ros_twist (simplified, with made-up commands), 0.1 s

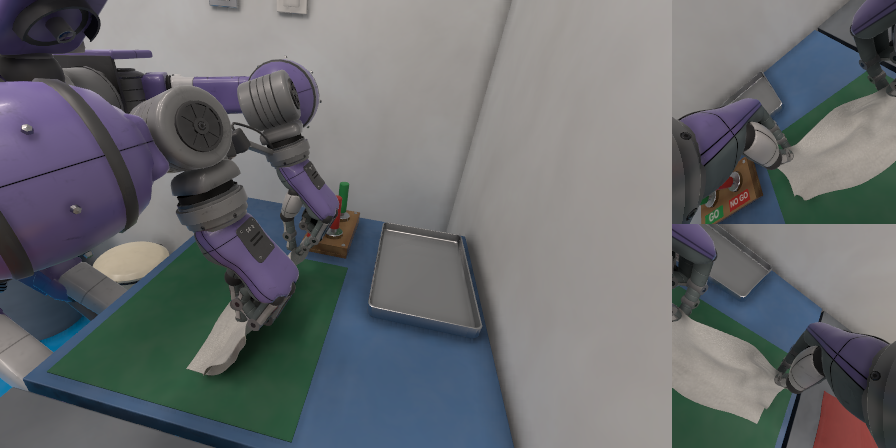R 514 -126 96, -25 0 -97, 97 -1 -25, 0, tips 16 39 124, 17 53 125, 6 45 63, -10 43 56. L 515 41 96, -25 1 -97, -97 1 25, 0, tips 16 -39 124, 17 -53 125, 7 -45 63, -10 -43 56. Base. Camera 661 -401 397, -17 86 -48, 97 24 9

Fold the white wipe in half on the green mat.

right_twist: {linear: {x: 0.084, y: 0.001, z: -0.124}, angular: {x: 0.00, y: 0.04, z: 0.00}}
right_gripper: {position: 0.000}
right_thumb: {thumb_x: 0.000, thumb_y: 0.000, thumb_z: 0.000}
right_index: {index_x: 0.000, index_y: 0.000, index_z: 0.000}
right_middle: {middle_x: 0.000, middle_y: 0.000, middle_z: 0.000}
right_ring: {ring_x: 0.000, ring_y: 0.000, ring_z: 0.000}
left_twist: {linear: {x: 0.085, y: 0.003, z: -0.121}, angular: {x: 0.00, y: 0.00, z: 0.00}}
left_gripper: {position: 0.000}
left_thumb: {thumb_x: 0.000, thumb_y: 0.000, thumb_z: 0.000}
left_index: {index_x: 0.000, index_y: 0.000, index_z: 0.000}
left_middle: {middle_x: 0.000, middle_y: 0.000, middle_z: 0.000}
left_ring: {ring_x: 0.000, ring_y: 0.000, ring_z: 0.000}
cmd_vel: {linear: {x: 0.000, y: 0.000}, angular: {z: 0.00}}
